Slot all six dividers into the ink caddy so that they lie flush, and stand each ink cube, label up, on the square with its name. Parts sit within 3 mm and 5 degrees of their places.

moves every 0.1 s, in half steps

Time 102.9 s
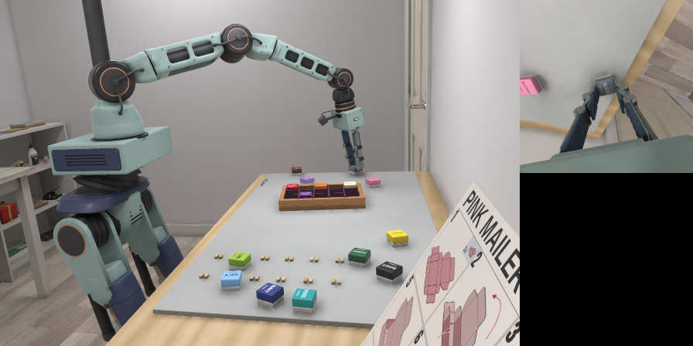C515 R569589610516598507461499592033e479488583

R486450461500508500500
R475448431500514500500
R464462404500520502500
R457478388500522502500
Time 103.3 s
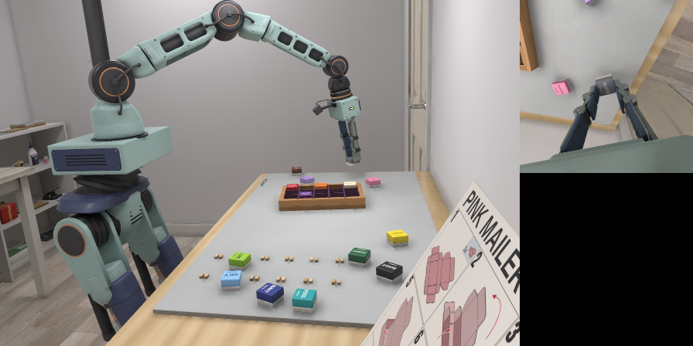C515 R564579599517598506468499595033e474470579

R455492382500524502500
R455498382498524502500e481452467
R455500380498524502500e483460467
R455500380498526502500e488462461
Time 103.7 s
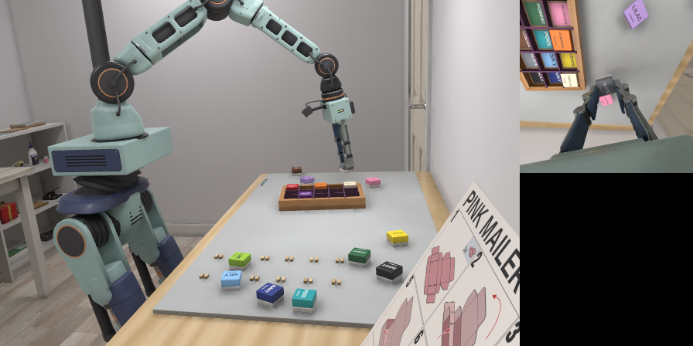C515 R553577570517598503488499599033e470458570

R455500382500526502500e490466458
R457502382500524500500e490472458
R459504390498522500500e492478458
R464508406498518502500e498486464
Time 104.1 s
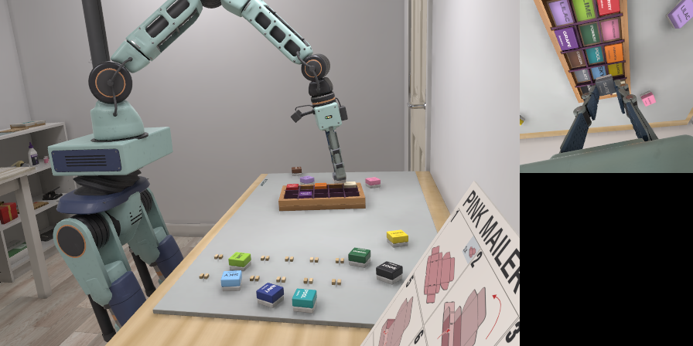C515 R544577545518598500506499600033e467451560

R475512433500514502500
R486510459500510500500
R495504486
R498500498498500500500
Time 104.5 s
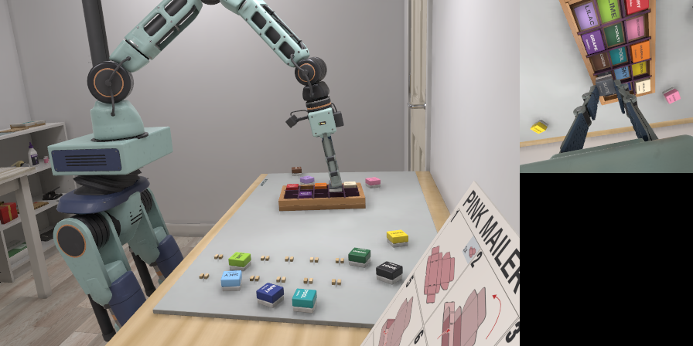C515 R540579535518598499514499599033e468450556

hold
hold
R502508500500500502500
R504516500500498502500
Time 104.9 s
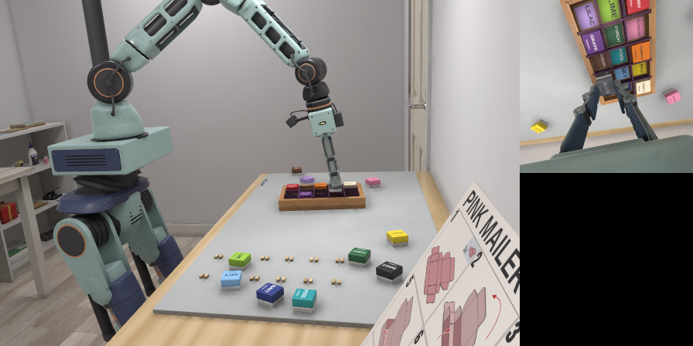C515 R540580535517599498514500599033e468451556

R504520498
R502518500
R500518502
R500518502
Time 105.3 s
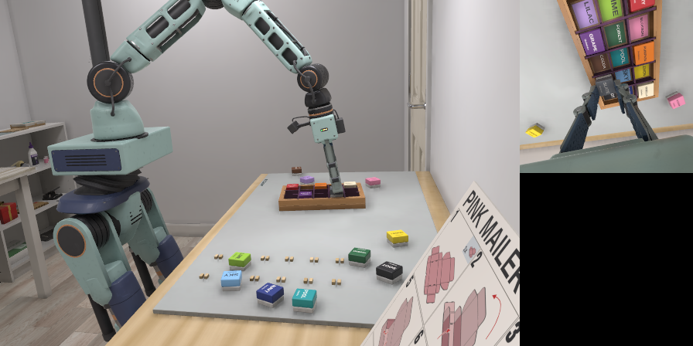C515 R541584535516599498513500599033e470453556

R500516500
R500512498
R500506500
R500502500
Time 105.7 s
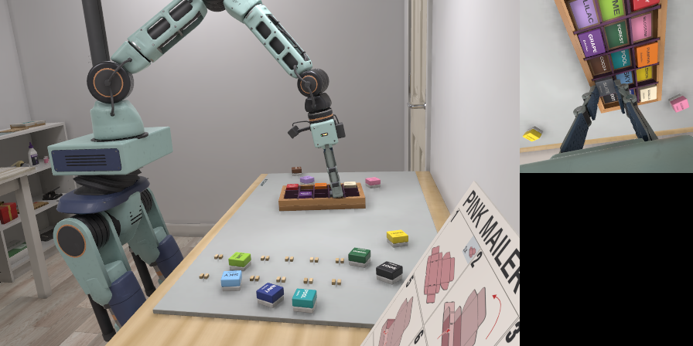C515 R541586535516599498513500599033e471455555

hold
hold
R500502500500500500510
R500502500502500500508
hold
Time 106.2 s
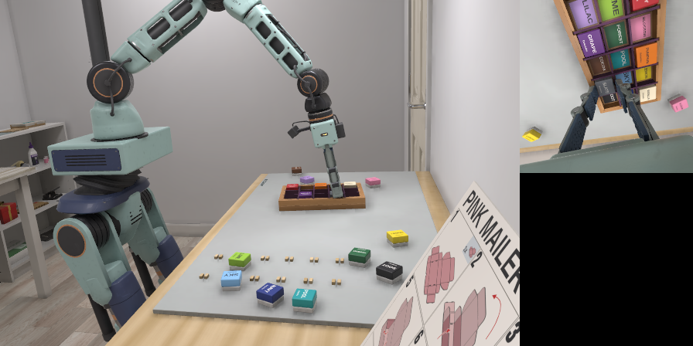C515 R541586535517599499513499599041e471455555

hold
R500498500500500500503
R500488500
R502478492
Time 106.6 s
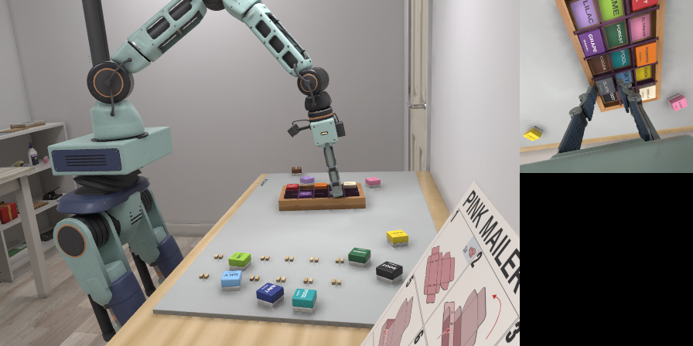C515 R541585535516599499513499599044e471454555

R507472478500498500500
R514474455500496500500
R519480427500492500500
R526488407500490500500
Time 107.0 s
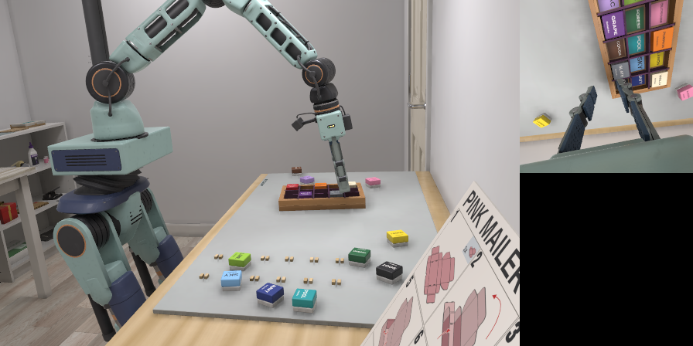C515 R544580522517599499508499600044e471453549

R531496391500488500500
R533500385500488500500
R531500381500488500500e521544431
R533500381500488500500
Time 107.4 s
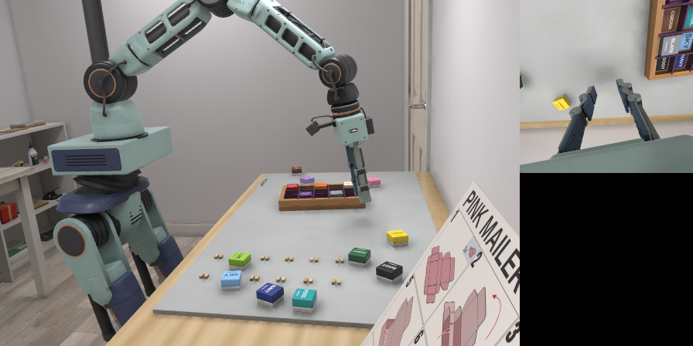C515 R551579497516599501499499600044e475461533

R533502381500488498500
R531506387498488498500
R531512393498490498500
R526518413500492498500
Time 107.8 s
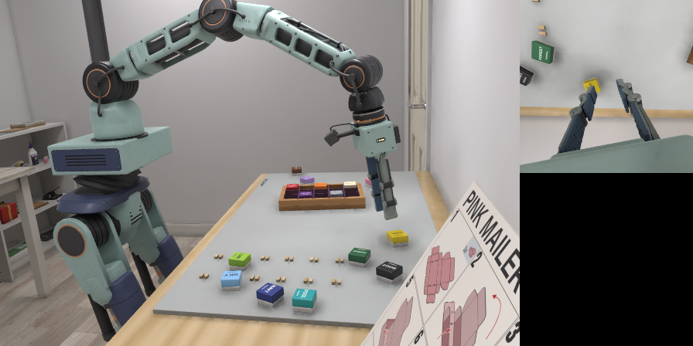C515 R557581475516599502491499600044e478476516

R517524439500494498500
R512520464
R507510488
R502500498498500498500
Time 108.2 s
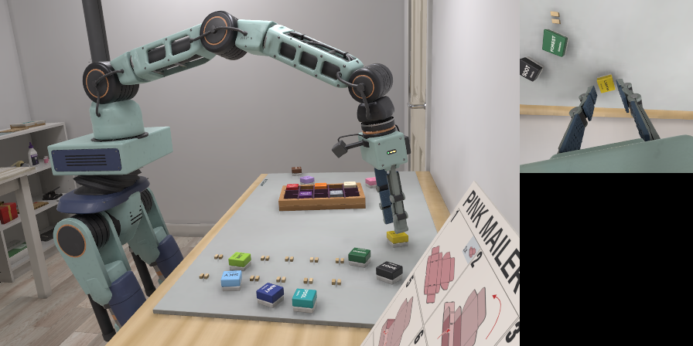C515 R560585466516599503488499599044e479487509

hold
hold
R506506502
R510512502498500498500
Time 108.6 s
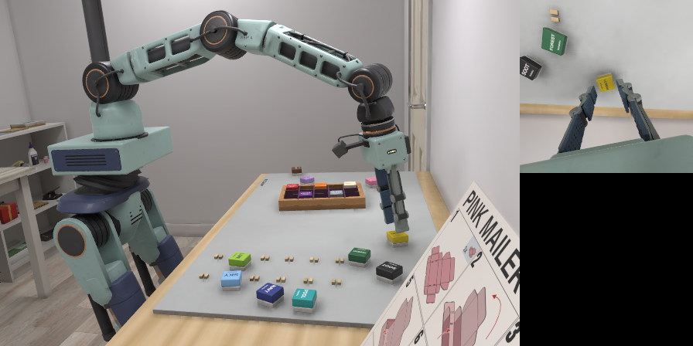C515 R561585467517599502488500599044e479487509

R508518502
R504516500
R502512500
R502510500
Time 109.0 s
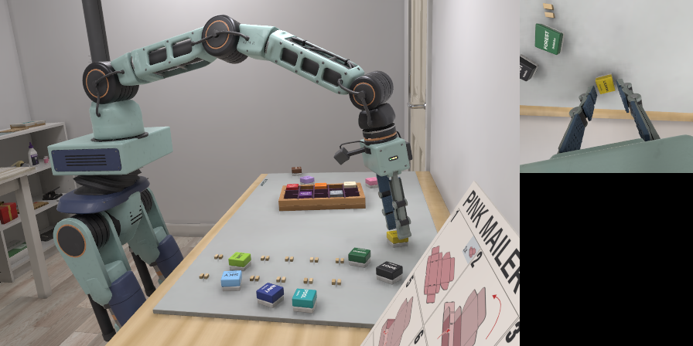C515 R561588467518598502488501599044e479489509

R500508500
R500506498500500500482
hold
R500500500
